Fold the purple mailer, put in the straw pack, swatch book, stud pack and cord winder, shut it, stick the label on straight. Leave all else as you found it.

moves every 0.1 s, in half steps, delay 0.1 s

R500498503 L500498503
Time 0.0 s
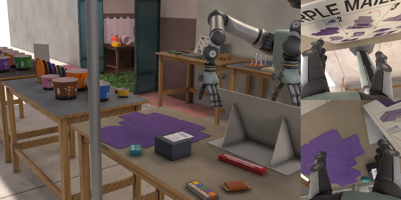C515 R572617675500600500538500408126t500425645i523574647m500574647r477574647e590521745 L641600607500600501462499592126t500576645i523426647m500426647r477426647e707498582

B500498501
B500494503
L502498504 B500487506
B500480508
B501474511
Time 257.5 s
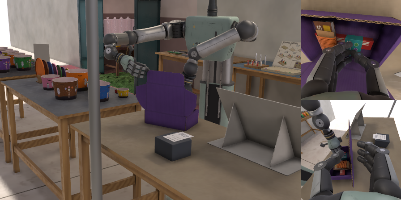C515 R496589713582534454450502413032t500474645i523523647m500524647r477523647e467555819 L539641714475596491583517448000t500507645i523495646m500493647r477498646e622533716

R531508486t500504500i500495500m500495500r500494500 L503510500
R520504493t500504500i500495500m500495500r500494500 L503508500
Rt500504500i500495500m500495500r500494500 Lt500488494i500505498m500509496r500505498
R506500499t500504500i500495500m500495500r500494500 Lt500477487i500511495m500516493r500510495
Rt500504500i500495500m500495500r500494500 Lt500472482i500514493m500519491r500513493
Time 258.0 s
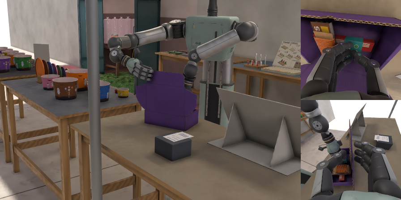C515 R502591710582534453450501413020t500479645i523517647m500517647r477515647e468559818 L539642714474596491583517448000t500508645i523496646m500494647r477499646e622535716

Rt500504501i500495500m500495500r500494500 L506504499t500475483m500520490r500509495
Rt500504501i500495500m500495500r500494500 Lt500478485i500505498m500521490r500504498
Rt500505500i500495500m500495500r500495500 Lt500483489i500499501m500520491r500498501
Rt500506500i500495500m500495500 Lt500485491
R503498502499500502500t500506500i500495500m500495500 Lt500486492i500498502m500519492r500497502
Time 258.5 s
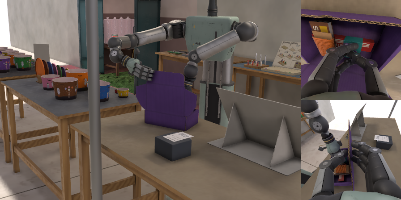C515 R502591710582534453450501413008t500485645i523509647m500510647r477507647e468559818 L539643713474596491583517448000t500499641i523509639m500490648r477511639e622535716

R504500505494500505500t500505498i500497499m500498499r500495498 Lt500486491
R507502508487500507500t500516492i500492496m500493496r500488495 Lt500490494i500497502m500516493r500497502
R507502510484500511500t500525484i500486492m500487493r500483491 Lt500496497i500494503m500512495r500494503
R507502510483500512500t500528482i500484491m500486493r500483491 Lt500499498i500492504m500510496r500493503
R505504509483500509500t500528482i500483491m500486493r500483491 Lt500501499i500492504m500509497r500494503
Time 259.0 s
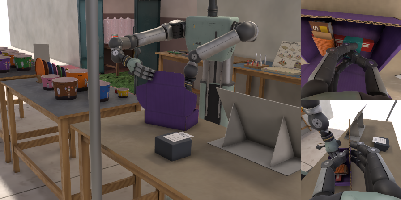C515 R503591711580534451450492414000t500490645i523506647m500505646r477504647e467561822 L539643714474596491583517448000t500500642i523507641m500489649r477506642e622535716

R505504509483500509500t500527483 Lt500503500i500491504m500506498r500495502
R505504509483500512500i500482491 Lt500503500i500492504
R504504508483500512500 Lr500497501
R504506508484500511500
R505506509483500509500
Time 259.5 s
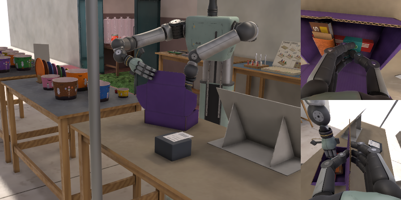C515 R504591713577533445452473417000t500490644i523507646m500505646r477502646e465565829 L539643714475596491583517448000t500506643i523501643m500492648r477499645e622535716

R505508509481500511500 Lt500499500
R504508508483500512500 Lt500494498i500498501m500506497r500502499
R504510508483500512500i500479490r500486493 Lt500483492i500504499m500513494r500508496
R504510508483500512500 Lt500475484i500509496m500519491r500514493
R504512508483500512500 Lt500476484i500509496
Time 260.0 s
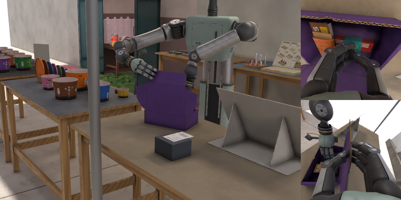C515 R505592715574530440455456423000t500490644i523508647m500505646r477501646e464568836 L539643714475596491583517448000t500504642i523501643m500492647r477500645e622535716

R504512508483500512500 Lt500479486
R502512507483500512500 Lm500522490r500502499
R504514505485500513500 Lt500482488m500523489
R504514505485500513500e498500516 Lt500484490i500499501m500523490r500499501
R504516508482500514500i500478489 Lt500490494i500496502m500519492r500496502
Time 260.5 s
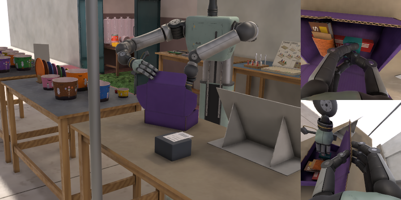C515 R506592716571527435459440431000t500490644i523508647m500505646r477501646e464571841 L539643714474596491583517448000t500496639i523510639m500489648r477511639e622535716

R504518508477500517500 Lt500501500i500491505m500513496r500491505
R505520509470500520500 Lt500507503i500489506m500508498r500488506
R505522509469500521500 Lt500509503i500489506m500506498r500489505
R505524509467500523500 Li500490505
R504524508467500523500 Lt500503500i500492504m500505498r500497501
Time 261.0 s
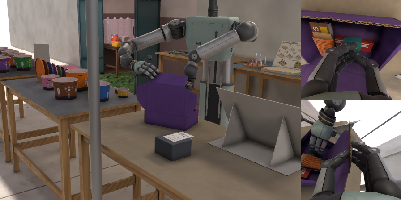C515 R507594718568520429469420448000t500491644i523508647m500505646r477502646e463573848 L539643714474596491583517448000t500503643i523505642m500490649r477500645e622535716

R504524505469500521500 Lt500500499i500494503m500505498r500499500
R504524505469500521500 Lt500489495i500500501m500510496r500506498
R504524505467500520500 Lt500479487i500506497m500516492r500512494
R504524505467500520500t500526484m500486494r500484492 Lt500474483i500509495m500519490r500514492
R502524504466500522500 Lt500477485m500520490r500509494
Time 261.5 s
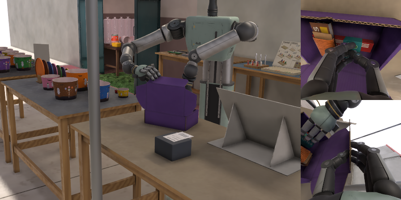C515 R508598720565510425484405473000t500491644i523507647m500505646r477503647e465577852 L539643714475596491583517448000t500503642i523503643m500492648r477500645e622535716

R502524501467502523500 Lt500481487i500505498m500522490r500504498
R502522501469502521500 Lt500483489i500501500
R502522501467500520500 Lt500484489r500500501
R500522500467500520500 Lt500491494i500496503m500518493r500496503
R498520499469500521500 Lt500508503i500487507m500508498r500487507
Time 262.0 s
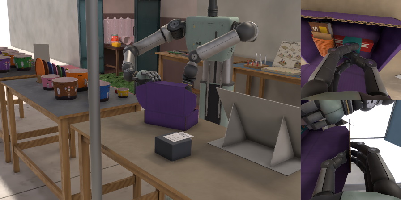C515 R508602720564496423504400508000t500490644i523506646m500505646r477503647e467582853 L539643714474596491584517448000t500496639i523510639m500488649r477511639e622535716

R500520497469500521500e509512479 Lt500511504i500486507m500505499r500486507
R498520496467500520500e510512475
R498518496467500520500
R498516496474500518500 Lt500497498i500495502m500506497r500501499
R500512497483500512500 Lt500483491i500503499m500514494r500509496
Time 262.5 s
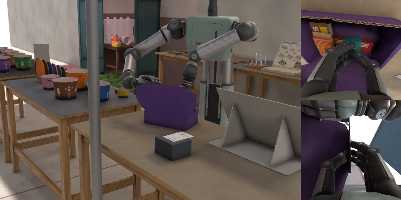C515 R508606720566484426521410538000t500490644i523506646m500505646r477503647e470586848 L539643714475596491583517448000t500506644i523502643m500491649r477497647e622535716

R500502500503500500500r500483491 Lt500474483i500509496m500519491r500515492
R502494504523500487500 Lt500475483m500520490
R504488505533502483500 Lt500478485i500507496m500521490r500507496
R504488505536502482500 Lt500483489i500502499m500521490r500501500
R504488505535500481500 Lt500487492i500499501m500521491r500498502
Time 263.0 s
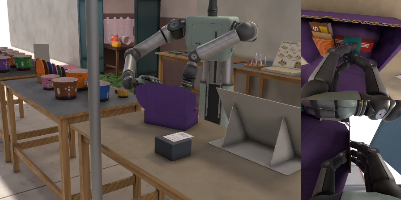C515 R508606720565487425518407532000t500490644i523506646m500505646r477503647e469585850 L539643714475596491584517448000t500497639i523510640m500489649r477511639e622535716

R502488504535500481500 Lt500488493i500497502m500521491r500497502
R502486501536500480500 Lt500494497i500494503m500517493r500494503
R502486501536500480500 Lt500510505i500486507m500507498r500487506
R502486501536500480500 Lr500488505
R500486500536500480500m500487494r500481490 Lt500507502m500506498
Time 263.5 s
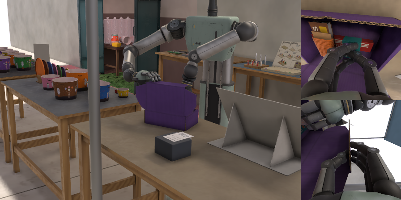C515 R508602720564499423500400502000t500490644i523505646m500505646r477504647e467581853 L539643714474596491583517448000t500500642i523507641m500488649r477504643e622535716

R500488497537500481500
R500488497535498481500 Lt500493496i500498502m500510496r500504499
R498486496536498480500 Lt500475484i500508496m500520491r500515493
R498488496535500481500 Lt500474482i500510495m500521490r500515492
R498494499521500489500e494484488 Lt500483489i500505497m500518492r500506496
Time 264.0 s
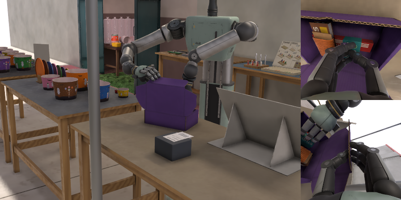C515 R508598720565511425482406470000t500490644i523505646m500505646r477504647e465577852 L539643714475596491583517448000t500501642i523503643m500491648r477502644e622535716

Lt500492496i500497502m500516494r500496502
Lt500491496i500496503m500518493r500495503
Lt500491495i500497502r500497502
R502502501 Lt500497498i500493503m500514494r500496502
Lt500501500i500491504m500511496r500494503
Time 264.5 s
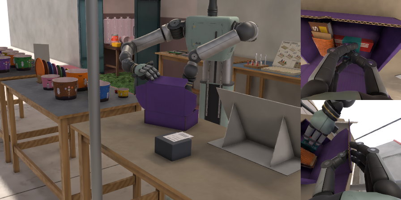C515 R507597719566515426477410462000t500490644i523505646m500505646r477505647e464575851 L539643714474596491583517448000t500498641i523508641m500488649r477505642e622535716

Lt500498499i500493504m500512496r500496502
R502498501500500500500 L503498500t500490493i500499501m500516493r500502498
Lt500488492i500501500m500516493r500505497
L502500501t500488492
Lt500484488i500505498m500519491r500506497
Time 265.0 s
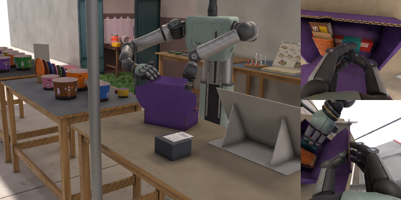C515 R507597719566514426477410462000t500490644i523505646m500505646r477504647e464575851 L539642713475596491583517448000t500499641i523505642m500489649r477504643e622535716

Lt500484488i500505498
Ri500482490r500480489 Lt500486488i500504498
Lt500488490i500501499m500519491r500501500
Lt500487488i500502499m500520490r500502499
hold
Lt500488489m500520491
Rt500525486i500483491m500488495r500481490 Lm500517493
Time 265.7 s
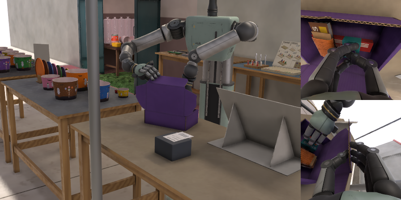C515 R507597719566514426477410462000t500490644i523505646m500505646r477504647e464575851 L539643714475596491583517448000t500495637i523510640m500488648r477510639e622535716

Rt500513494i500492496m500494498r500490496 Lt500494494i500496502m500516493r500496502
R502502501t500500499i500499500m500499500r500499500 L502500501t500510501i500482505m500502497r500482505
R502504501502500501500t500499500i500501500m500501500r500501500 Lt500530507i500474506m500487499r500473506
Lt500532508i500470506m500484500r500471505
Rt500500499i500501499m500501499r500500499 L503502500t500526506i500476504m500485501r500478503
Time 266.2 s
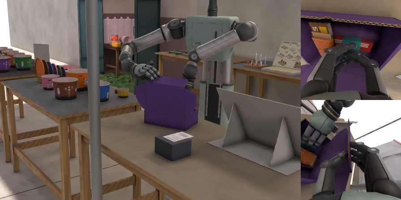C515 R507597719566515426478410462000t500488645i523505646m500506647r477506648e464575851 L539643714475596491583517448001t500504637i523498643m500485647r477496644e622535716

Rt500499499i500502499m500501499r500500499 Li500477502m500493500
Rt500495500i500506500m500506500r500504499 Lt500513500i500496499m500503498r500499499
Rt500491501i500511501m500512500r500512499 Lt500508503i500498500m500500499r500498500
Rt500488501i500513501m500513500r500516498 L504502501m500500499
Rt500487500i500513500m500513500r500515499 Lt500500502i500500501m500499500r500497501
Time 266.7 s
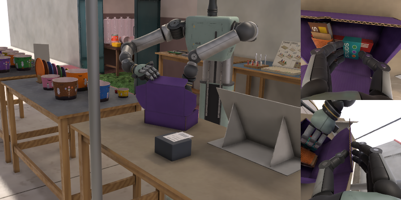C515 R507598719566515426478410462011t500484645i523512646m500512646r477512647e464575851 L539643714475596491583517448038t500530643i523474646m500474647r477477646e622535716

Rt500490500i500510500m500509500 Lt500498501
R503496502t500495500r500504501
Lt500498500
Lm500501500
Lt500498500
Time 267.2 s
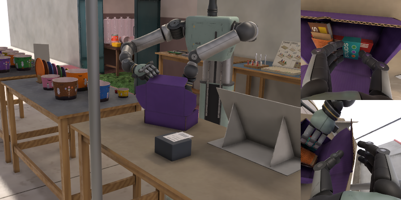C515 R507597719566515426478410462036t500472645i523525647m500525646r477526647e464575851 L539643714475596491583517448039t500529645i523474647m500473647r477474647e622535716

hold
hold
R503498502
R497496508 Lt500498500i500501499
R488494519 L503496502
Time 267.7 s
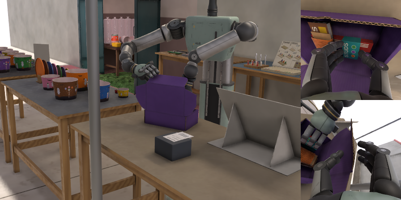C515 R507597719566515426478410462036t500472645i523526647m500526646r477526647e464575851 L539643714475596491583517448037t500528645i523473647m500474647r477474647e622535716

R474492533
R461490551
R459488549491490511500 L504492501t500501500
R466488534480474530500 L506484502t500501500
R469490517471466541500 L510468503
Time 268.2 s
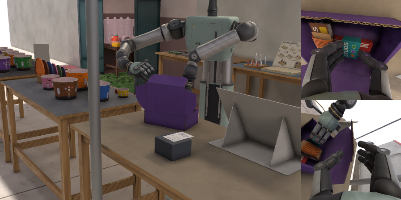C515 R499596729567516427482409463036t500472645i523526647m500526646r477526647e462570859 L539642714475596491583517448035t500527645i523474646m500474647r477474647e622535716

R472492506469464544500 L516452502
R472494504469464544500 L528452506496514505500
R470494502469464544500 L546472513493538512500
R472496501469464547500 L573484511489554517500e607484486
R474496495469464547500 L596482506490556520500e635486492
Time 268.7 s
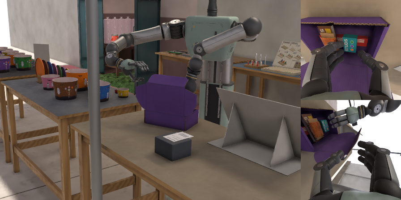C515 R490595731580526445527404493036t500472645i523526647m500526646r477526647e459559847 L545633715470595492575518437036t500528645i523474646m500474647r477474647e633529714

R475500490469464547500 L603470494490556520500e656506501
R473502489469464547500 L601458474490558520500e660516515
R476504489470466545500 L582448449490558520500e629502526
R479508489469464547500 L561434428488558519500e590492527
R483510487467464546500 L531424410489556517500e542498515
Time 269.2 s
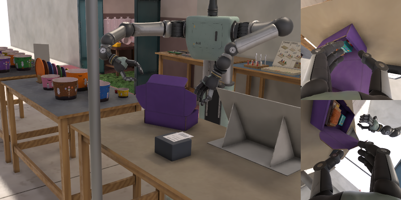C515 R482596729580547461559427534036t500472645i523526647m500526646r477526647e462541829 L569624711452587504529520406036t500528645i523474646m500474647r477474647e672528717

R487512487469464544500 L506426401491552515500e493488500
R491516488470466545500 L481432397491552515500
R496514489470466545500 L461436397489552517500
R502514491467464546500 L446456416489554517500
R508514493469464544500 L441484445488556519500
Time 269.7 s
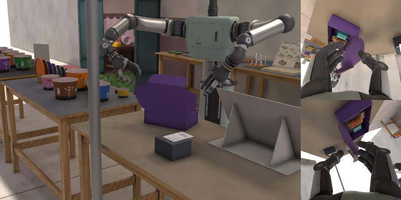C515 R479600726569566469564465568036t500472645i523526647m500526646r477526647e466528821 L571606687445581521482512402036t500528645i523474646m500474647r477474647e669524717

R507510498477474533500 L456498471489542514500
R504502501489490517500 L480500490494518508500
hold
R505496504500500500500
L503498502500500500500
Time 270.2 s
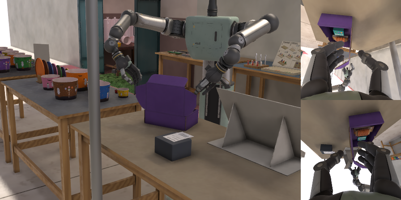C515 R479603724556577468553497585036t500472645i523526647m500526646r477526647e467523822 L560603676445576534449502414036t500528645i523474646m500474647r477474647e651524714

hold
hold
hold
hold
R500496503
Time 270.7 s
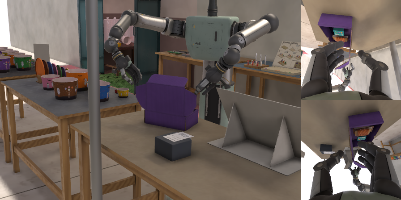C515 R479603724556577469553497585036t500472645i523526647m500526646r477526647e467523821 L560603676445576534449502414036t500528645i523474646m500474647r477474647e650524714

L502498504
R500498503
hold
hold
R515516494499498502500t500502500i500498500m500499501r500498500 L489514511499502502500t500498500i500501501m500503500r500502500
R529534485t500505500i500495500m500496501r500495500 L477530520496504502500t500495500i500504501m500506500r500505500
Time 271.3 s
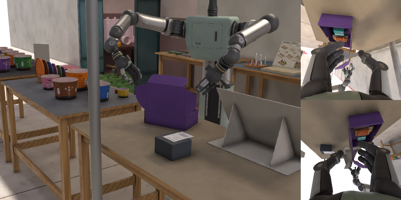C515 R479603724556577469553497585036t500472645i523526647m500526646r477526647e467523821 L560603676445576534449502414036t500528645i523474646m500474647r477474647e651524714

R532540484497498500500t500505500r500495500 L473536522i500505500r500505500
R527534488t500505500i500495500m500494500r500495500 L477530517t500495500i500506500m500506500r500505500
R520522493t500505500i500495500m500494500r500495500 L485522513t500495500i500506500m500506500r500505500
R512512497t500505500i500495500m500494500r500495500 L491512511t500495500i500505500m500506500r500505500
R507506500t500505500i500495500m500494500r500495500 L497504508t500495500i500506500m500506500r500505500
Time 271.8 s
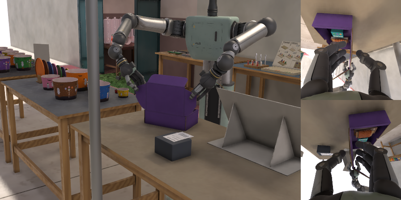C515 R485611720556576468551498586026t500477645i523520647m500521647r477520647e468528818 L554611680445577534447500415024t500523645i523480647m500480647r477480647e647529713

Rt500505500i500495500m500494500r500495500 Lt500495500i500506500m500506500r500505500
Rt500505500i500495500m500494500r500495500 L502500501t500495500i500506500m500506500r500505500
Rt500505500i500495500m500494500r500495500 Lt500495500i500506500m500506500r500505500
Rt500505500i500495500m500494500r500494500 Lt500495500i500506500m500506500r500506500
Rt500505500i500495500m500494500r500494500 Lt500495500i500506500m500506500r500506500
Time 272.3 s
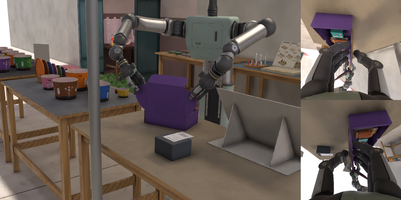C515 R486613720556576468551498586009t500485645i523512647m500511647r477512647e468529817 L553612681445577534447500415007t500515645i523489647m500490647r477488647e647530713

Rt500505500i500495500m500495500r500494500 Lt500495500i500505500r500506500
R502498504502502501500t500505500i500495500m500496499r500495500 L502496504500498500500t500497500m500502499
R505500506503510500500t500505498i500497499m500495498r500497499 L504498508504488498500t500489495i500506497m500507496r500505497
R507502510505520496500t500516491i500493496m500490495r500491495 L506500512505478496500t500479488i500512494m500513494r500510495
R510502513506526495500t500526484i500488493m500484492r500486492 L509500515507474498500t500471481i500516491m500517491r500514492
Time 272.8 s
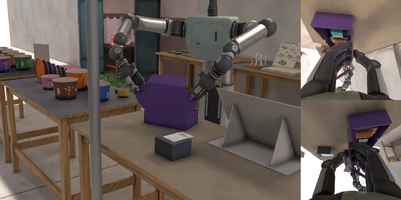C515 R487613720555577467554497584000t500489646i523506647m500506647r477507648e467529818 L554612681445577533450501413000t500511645i523494647m500494647r477494647e648530713

R512500514506526495500t500528482i500487493m500483491r500484491 L509498515507474498500t500472482i500514492
R510500513504526495500m500482491r500483492 L507498513507474498500i500515493m500517492r500515493
R510500513504526495500 L506498515507472498500i500514493r500516492
R511500511504526495500 L505498516507472498500
R513500513505526494500r500482491 L505498516508472499500e528504504
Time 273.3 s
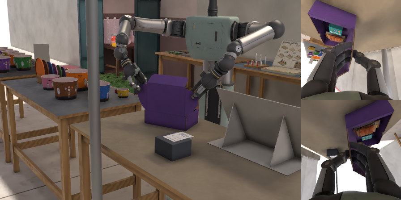C515 R489613723550576458572491569000t500491644i523504645m500505647r477507647e463531828 L555612685439576523473508404000t500510644i523496646m500495647r477494646e659532713

R513500513503526492500e493508522 L504498518507474500500
R513500510502526494500 L502498517506474502500
R514500508502526494500 L501498518506474502500
R515502509500526493500 L501498518506472502500
R517502508500526493500 L499498517508472503500
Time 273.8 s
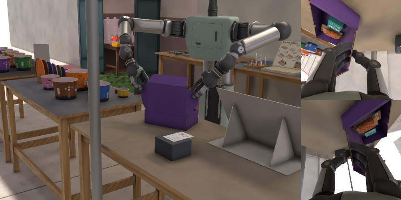C515 R492613725542575449586485549000t500491644i523504645m500505647r477507647e460534836 L556613688435575512498514401000t500509644i523497646m500495647r477493646e668534715

R517502508500526493500 L497498518508474503500
R517502508498524493500 L497500518506474505500
R518504506498524493500 L497498518505474506500
R518504506498526493500 L497498518505474506500
R519504505496524492500 L497500518505474506500t500474484i500513494m500518491r500518491
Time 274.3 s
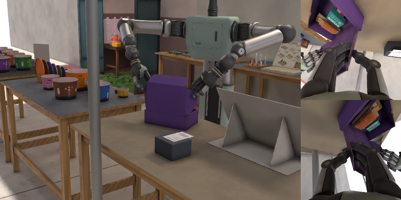C515 R495613726534572440593480530000t500492643i523505645m500506647r477507647e459537842 L555613692431572501520519404000t500509644i523497646m500495647r477493647e675537717

R519504505495524491500 L497500518505474509500
R518504503493524492500 L494500518505474509500
R520504503493524492500 L494500518503474510500
R519506502493524492500t500525485i500487494m500481490r500481490 L492500517503474510500
R520506500493526492500e499510494 L493500515503474512500
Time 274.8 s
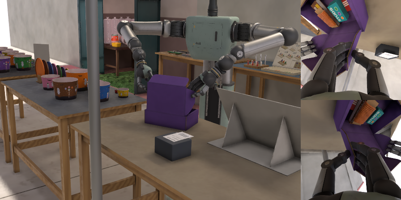C515 R499614728523567429596473506000t500492643i523505646m500506647r477507647e458541847 L554613696428567485543526413000t500509643i523496646m500495647r477493647e678541718

R520506500492524494500 L493500515503474512500
R518506499489524494500 L493502515501474511500
R517506498489524494500 L491500515500474513500e490516497
R517506498489524494500 L489500514499476514500e491516495
R518508499486520495500 L492504514498478516500t500475485i500514493m500519490r500519490
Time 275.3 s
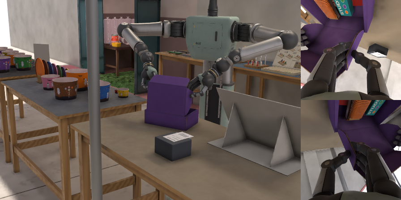C515 R502614728510561421594468487000t500492643i523506646m500506647r477507647e458544847 L552614699427561470558532425000t500509643i523496646m500495647r477493647e678546718

R521514509479512501500 L500510520489486517500
R524522518471502511500 L510518530477496517500
R522528524469498517500 L514522531471500518500
R519530525468498518500t500523486i500484492m500480489 L515524529468500518500
R517532523467498520500 L513528525468502518500
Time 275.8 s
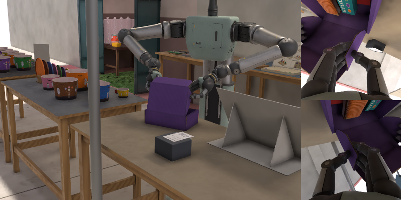C515 R507617731499544410593467483000t500493643i523507647m500506647r477507647e459555849 L553617704424544453562533429000t500508643i523495647m500494647r477493647e680557720

R514534521467500520500e521576479 L513530523468502518500
R514536518467500520500 L511530521465500519500t500475486i500516491m500520489
R512534517470500520500 L511530519468500518500e467572517
R509522512480500513500 L506518512479500511500
Rt500523487m500479489r500480489
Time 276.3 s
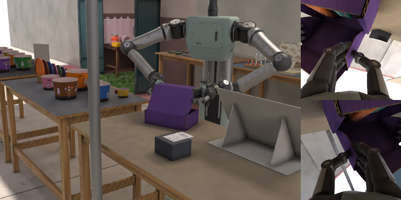C515 R510625736493517402597479490000t500493643i523507646m500506647r477507647e464574847 L556625710419517444558521422000t500508643i523495647m500494647r477493647e675577724

hold
L500498503
R502498501500500500500
hold
hold
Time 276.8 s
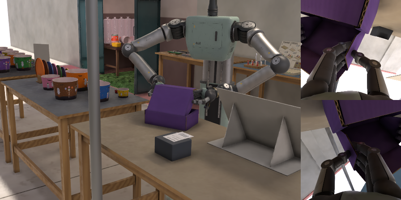C515 R510626737492514401597480490000t500492643i523507646m500506647r477507647e465576846 L556625710419513443558519421000t500508643i523495647m500494647r477493647e674579725

hold
R500498503500500500500
Lt500476487
R502498501t500522488
hold
Rt500521489i500485493m500480489
R502500501t500511496i500493497m500490496r500490496
R502502501497498500500t500500499i500500501m500500501r500500501 Lr500519489
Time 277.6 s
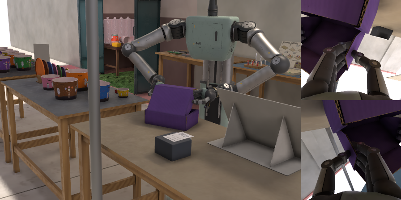C515 R510626737492514401597480489000t500492643i523506646m500506647r477507647e465576846 L556625710419513443558519421000t500509643i523495647m500494647r477493647e674579725

R503504500t500499500i500501500m500501500r500501500
R503504500499498502500
Ri500501499m500500499r500500499 L500498503
Rt500499500i500501499m500501499r500501499
Rt500494500i500506499m500505499r500506499
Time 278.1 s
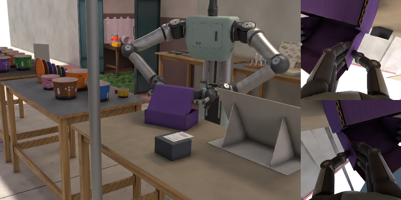C515 R510626737493513401598481491000t500490643i523509647m500508648r477509647e465576846 L556625710419513443558519421000t500509643i523495647m500495647r477493647e674579725

Rt500487501i500511500m500513499r500512499
Rt500482501i500512500m500514499r500512499
Rt500478501i500512501m500513500r500512500
Rt500479500i500511500m500511500r500511500
Rt500487500i500511500m500511500r500511500
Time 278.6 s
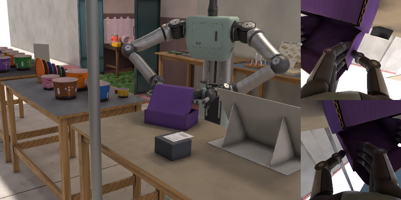C515 R510626737493513401598481491031t500474644i523521646m500522646r477522646e465577846 L556625710419513443558519421000t500509643i523495647m500494647r477493647e674579725

Rt500492500i500512500m500511500r500511500
Rt500495500i500510500m500510500r500510500
Rt500498500i500507500
Lt500477488m500521488r500520489
Rt500501500
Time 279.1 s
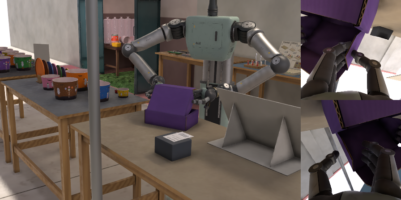C515 R510626737493513401598481491060t500460644i523536647m500537647r477537646e465577846 L556625710419513443558519421000t500509643i523495647m500494647r477493647e674579725

R502498504
R502498517
R503496535
R503496548
R505496552
